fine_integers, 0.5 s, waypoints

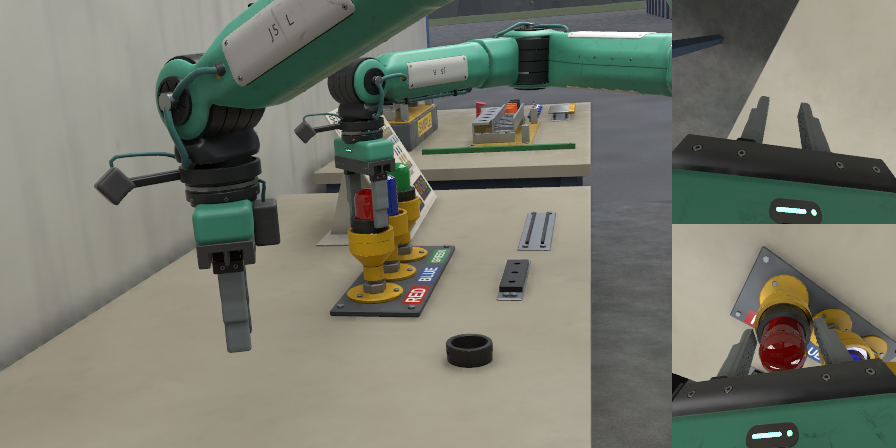R 636 -195 141, 0 0 -100, 68 -73 0, 67. L 603 406 181, 0 0 -100, 36 -93 -1, 34. Base. Camera 297 1076 442, 29 -93 -23, -96 -28 -8
63624,-19486,14061,-29171,-11529,13,6729,60327,40581,18109,-30841,-5708,8,3422,0,0,0

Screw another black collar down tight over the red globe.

63598,-19478,14057,-29171,-11545,23,5429,60320,40589,18116,-30848,-5709,8,3422,4,0,1
